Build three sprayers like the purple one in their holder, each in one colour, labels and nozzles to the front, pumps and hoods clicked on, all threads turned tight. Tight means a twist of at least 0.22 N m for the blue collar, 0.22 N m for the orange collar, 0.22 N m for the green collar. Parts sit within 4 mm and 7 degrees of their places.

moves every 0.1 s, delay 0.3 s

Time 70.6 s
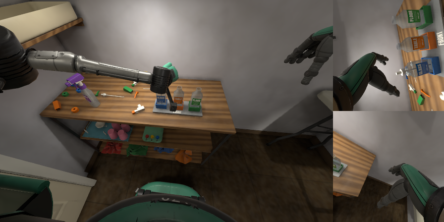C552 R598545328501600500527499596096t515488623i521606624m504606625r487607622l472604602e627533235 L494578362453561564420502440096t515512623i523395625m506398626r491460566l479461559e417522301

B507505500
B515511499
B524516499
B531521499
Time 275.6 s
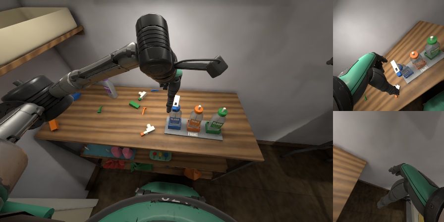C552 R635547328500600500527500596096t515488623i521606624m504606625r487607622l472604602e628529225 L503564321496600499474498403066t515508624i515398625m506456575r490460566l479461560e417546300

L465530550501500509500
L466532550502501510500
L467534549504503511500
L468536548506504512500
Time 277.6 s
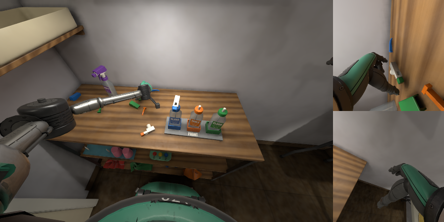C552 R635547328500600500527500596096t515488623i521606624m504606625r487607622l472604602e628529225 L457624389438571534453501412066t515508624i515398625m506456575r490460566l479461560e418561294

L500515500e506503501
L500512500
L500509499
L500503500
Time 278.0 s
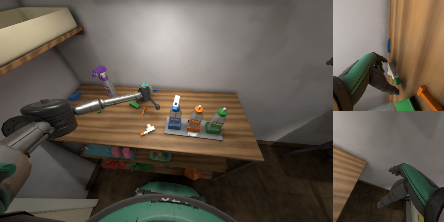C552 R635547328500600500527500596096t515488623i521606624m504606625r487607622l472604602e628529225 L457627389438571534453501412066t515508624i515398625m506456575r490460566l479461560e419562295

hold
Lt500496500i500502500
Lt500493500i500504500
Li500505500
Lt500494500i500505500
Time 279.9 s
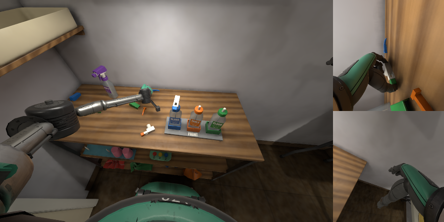C552 R635547328500600500527500596096t515488623i521606624m504606625r487607622l472604602e628529225 L457630389438571534453501412049t515496624i515408625m506456568r490460560l479460554e420563294

L503459500493499491500m500500497r500499498l500499498
L506452498488499485500
L510455498485499483500e488476504
L516464496484500483500m500499499r500499499l500499499
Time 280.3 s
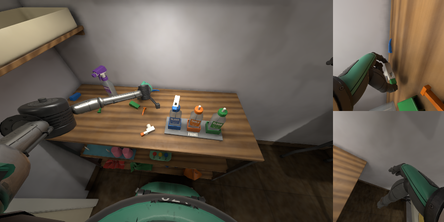C552 R635547328500600500527500596096t515488623i521606624m504606625r487607622l472604602e628529225 L458621388441575531453499412049t516496624i515408625m506456565r490459557l479460552e416559295

L526467494481502482500
L535465492478504480500
L546462489477506477500
L553462485477506475500
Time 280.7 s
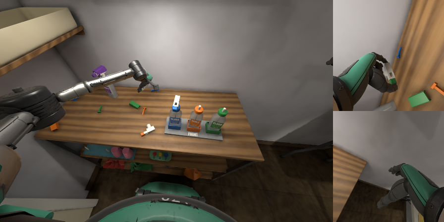C552 R635547328500600500527500596096t515488623i521606624m504606625r487607622l472604602e629529225 L463607387459590515452493412049t516496624i515408625m506456563r490458556l478459551e413553296

L556463481480505475500
L556465477484503477500
L555468473488501478500e511500503
L554470469491499479500
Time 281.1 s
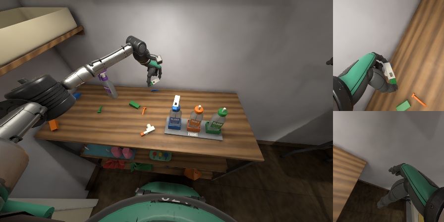C552 R635547328500600500527500596096t515488623i521606624m504606625r487607622l472604602e628529225 L487590379494599484440484422049t516496624i515408625m506455563r490458556l478459551e423548302

L552472465493496481500
L552475460494493483500
L551478457495491484500
L550481454495490485500
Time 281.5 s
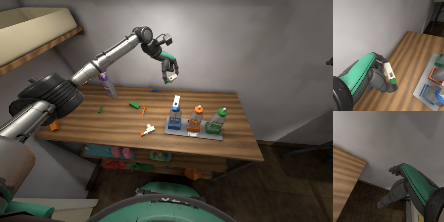C552 R635547328500600500526500596096t515488623i521606624m504606625r487607622l472604602e628529225 L510578367523593472437492423049t516496624i515408625m506455563r490458556l478459551e426550302

L549485451496488486500
L548489448496487487500e504513497
L547495446496487488500
L544499447496486489500t500479499r499499500
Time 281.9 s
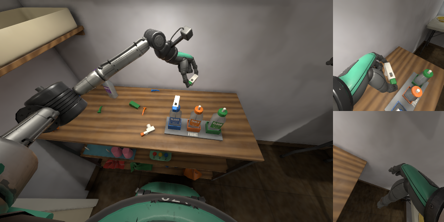C552 R635547328500600500527500596096t515488623i521606624m504606625r487607622l472604602e628529225 L532569348545584471448499415049t515496624i515408625m506455563r490458556l478459551e426555300

L536503455496488491500
L527506466496490493500
L519511476496492494500
L514513481497493494500
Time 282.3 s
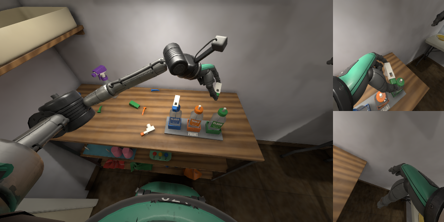C552 R635547328500600500527500596096t515488623i521606624m504606625r487607622l472604602e628529225 L550568328562575478464502407049t515496624i515408625m506455563r490457556l478459551e432562299

L507510489
hold
L500500500
hold
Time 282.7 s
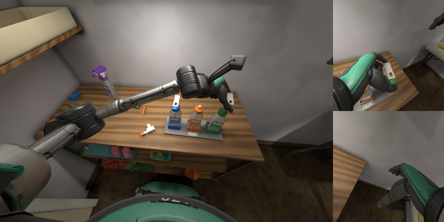C552 R635547328500600500526500596096t515488623i521606624m504606625r487607622l472604602e628529225 L557572320570569481474501404049t515496624i515408625m506455563r490457556l478459551e436569295

L500501500
L500504499500500502500
L500509499501500504500
L501511499
L500512500
L500510500
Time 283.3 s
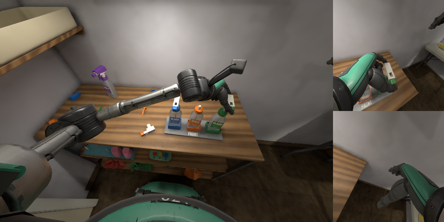C552 R635547328500600500527500596096t515488623i521606624m504606625r487607622l472604602e628529225 L557573320569570481473500404049t515496624i515408625m506455563r490457556l478459551e436569295

L499509500e498500499
hold
L500502500
hold
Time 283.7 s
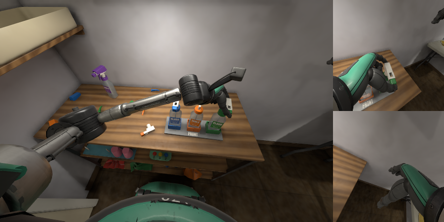C552 R635547328500600500527500596096t515488623i521606624m504606625r487607622l472604602e628529225 L557578320567572482473501404049t515496624i515408625m506455563r490457556l478459551e436570295

hold
hold
Lt500485500i501516501
Lt500495500i500505500
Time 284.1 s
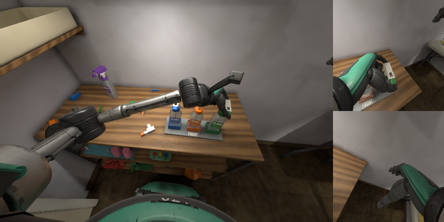C552 R635547328500600500527500596096t515488623i521606624m504606625r487607622l472604602e628529225 L557579320567572482473501404049t515496624i515408625m506455563r490457556l478459551e436570295

Lt500501500i500499500
Lt500501500i500499500
Lt500502500i500498500
Lt500502500i500498500
Lt500507500i500495500m500500502r500501501l500501501
Lt500510500i500493500m500501506r500500503
Lt500508500r500501504l500501504
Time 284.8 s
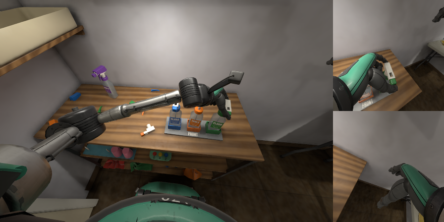C552 R635547328500600500527500596096t515488623i521606624m504606625r487607622l472604602e628529225 L557579320567572482473501404054t515499624i515405625m506455563r490457556l478459551e436570295

Li500498500m500500506r501503504
L500499500500500502500m500500506r500502506l501501506
L501495500503500511500
L504490499507500522500r500500504l500500503
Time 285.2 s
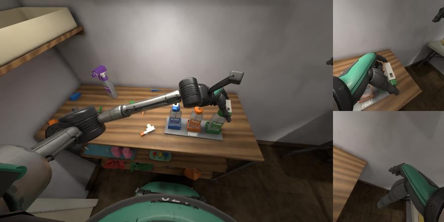C552 R635547328500600500527500596096t515488623i521606624m504606625r487607622l472604602e628529225 L557579320567572482473501404066t515509624i515398625m506456568r490458559l478460553e436570295

L507485498510500534500m500500501l500500502
L508485497512500541500r500500502
L507485496511500539500l501500501e558439512
L504488494509500532500l501500501e545437506
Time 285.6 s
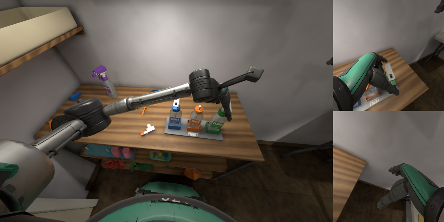C552 R635547328500600500527500596096t515488623i521606624m504606625r487607622l472604602e629529225 L557577320545588488474500404066t515508624i515398625m506456574r490460565l478460558e447561301

L497491487506500520500e524448503
L492497477503500509500e508464502
L492504478e499477502
L495509486e496485502
